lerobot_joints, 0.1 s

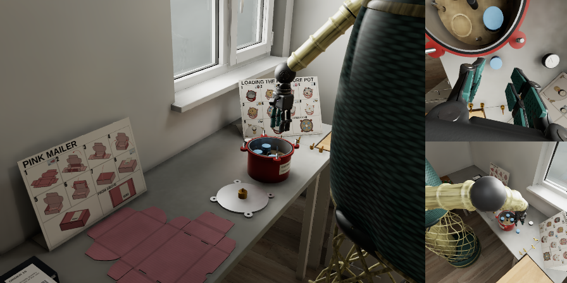R joints 113 35 29 98 -70 -41 -42, 749 -294 166, 0 2 -100, 100 -8 0, 48. Torso joints 838. Base. Camera -343 757 810, 76 -49 -44, -54 -84 0
{"j1.pos": 112.8, "j2.pos": 34.6, "j3.pos": 28.5, "j4.pos": 97.8, "j5.pos": -69.9, "j6.pos": -41.3, "j7.pos": -42.3, "grip.pos": 43, "t1.pos": 838.0, "forward.pos": 0.0, "left.pos": 0.0, "turn_left.pos": 0.0}

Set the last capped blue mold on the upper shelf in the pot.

{"j1.pos": 108.5, "j2.pos": 34.4, "j3.pos": 29.3, "j4.pos": 94.9, "j5.pos": -72.1, "j6.pos": -40.5, "j7.pos": -48.4, "grip.pos": 43, "t1.pos": 838.0, "forward.pos": 0.0, "left.pos": 0.0, "turn_left.pos": 0.0}
